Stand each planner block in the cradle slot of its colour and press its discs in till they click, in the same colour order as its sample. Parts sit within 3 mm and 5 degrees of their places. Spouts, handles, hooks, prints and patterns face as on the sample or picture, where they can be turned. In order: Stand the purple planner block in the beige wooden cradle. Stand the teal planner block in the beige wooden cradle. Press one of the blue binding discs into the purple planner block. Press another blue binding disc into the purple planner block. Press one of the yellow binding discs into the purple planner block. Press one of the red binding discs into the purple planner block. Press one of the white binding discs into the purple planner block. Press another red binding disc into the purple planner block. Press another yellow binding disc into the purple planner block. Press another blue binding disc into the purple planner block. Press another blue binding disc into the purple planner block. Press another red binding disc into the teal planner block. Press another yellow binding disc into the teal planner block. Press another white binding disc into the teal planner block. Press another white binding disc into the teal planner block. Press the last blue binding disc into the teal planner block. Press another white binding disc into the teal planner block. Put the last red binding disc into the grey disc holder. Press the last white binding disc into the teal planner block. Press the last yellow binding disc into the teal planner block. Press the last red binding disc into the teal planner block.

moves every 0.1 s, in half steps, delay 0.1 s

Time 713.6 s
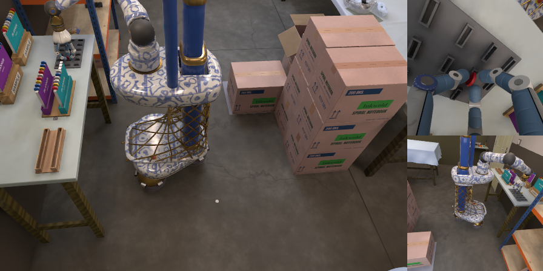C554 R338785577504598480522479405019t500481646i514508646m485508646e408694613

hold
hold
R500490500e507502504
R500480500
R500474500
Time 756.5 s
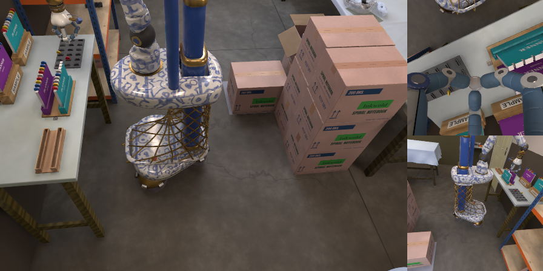C554 R358740553501600492426496433017t500483632i515508632m485508632e425635545

R482518515485510498500
R481518512479504497500
R484520512476500498500
R485520510476500498500
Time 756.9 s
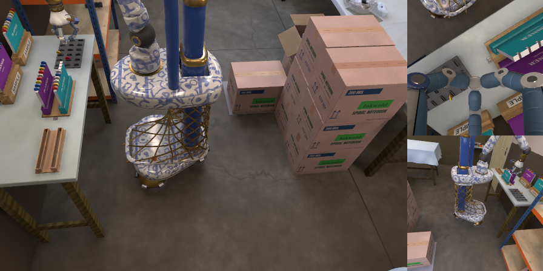C554 R354744556502598482420491440017t500483632i515508632m485508632e418637550

R486522508476500498500
R486522508474500497500
R484524507474500497500
R485524505476500498500
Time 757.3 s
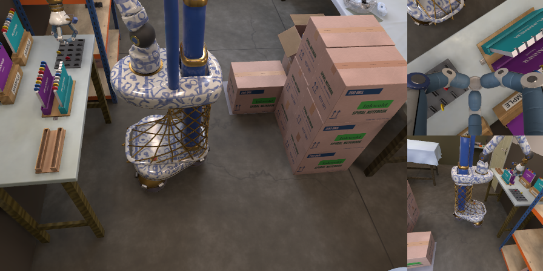C554 R351748558505594465420483443017t500483632i515508632m485508632e411642559

R486524504476500498500
R487522506476500498500
R487522506474500497500
R489522503474500497500
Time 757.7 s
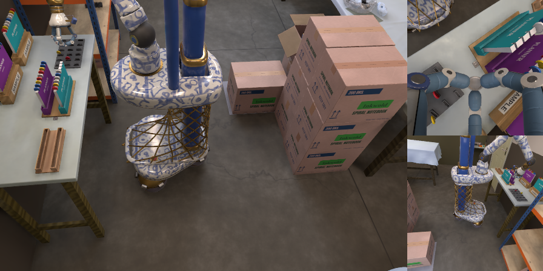C554 R348753559507586449420475446017t500483632i515508632m485508632e404650567

R490522501476500498500
R491520499476500498500
R493520496476500498500
R494520494474500497500
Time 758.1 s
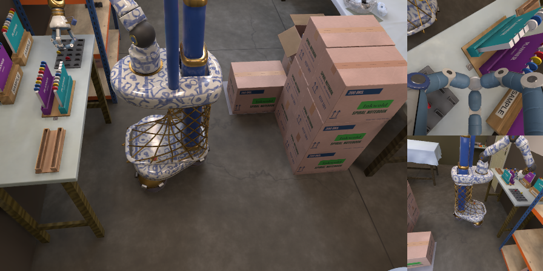C554 R346757559509575435419467451017t500483632i515508632m485508632e399658576

R495520493474502497500
R498518492476502498500
R499516490476500498500
R499516490476500498500
